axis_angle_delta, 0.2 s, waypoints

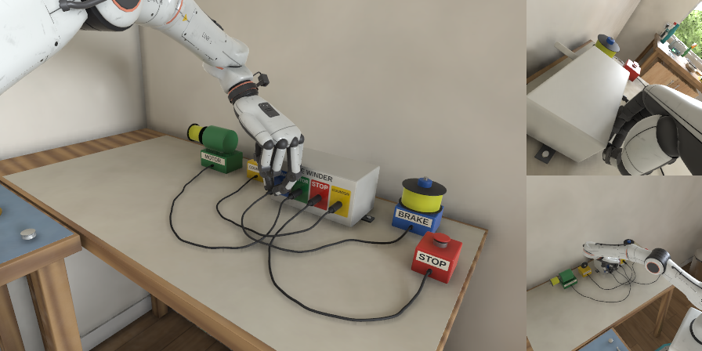R 752 -107 59, 0 0 -100, -36 -93 0, 6, tips 19 51 176, 34 78 178, 9 79 177, -14 60 79, -31 59 72. Base. Camera 28 -303 384, 88 27 -38, 31 -95 3

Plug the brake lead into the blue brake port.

position: -0.1 0.0 0.0; rotation: -0.36 0.92 -0.15 0.1; gripper: 0.0; thumb: 0.2 0.9 -0.3; index: -0.1 -0.4 -0.2; middle: 0.0 -0.4 -0.2; ring: 0.0 0.0 0.0; little: 0.1 0.0 0.0
base: 0.0 0.0 0.0
